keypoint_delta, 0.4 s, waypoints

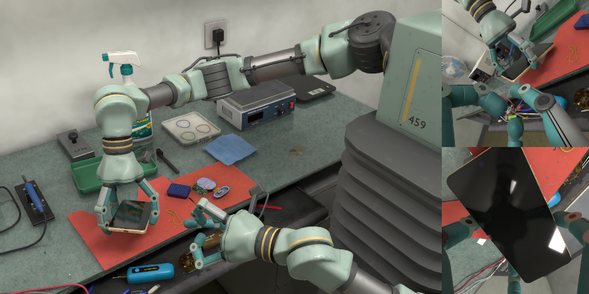R -205 645 700, 2 95 -33, 53 -29 -80, 89, tips 0 -53 146, 51 30 146, -40 21 146. L -58 587 624, -86 17 48, 51 35 79, 9, tips 0 0 147, 16 -10 108, -16 -9 108. Camera 705, 0 55 83, 100 0 0

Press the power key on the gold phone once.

R498464509545500477454484481t500506500i487491500m506499500 L486482494509503512502498507t500500500i500500500m500500500
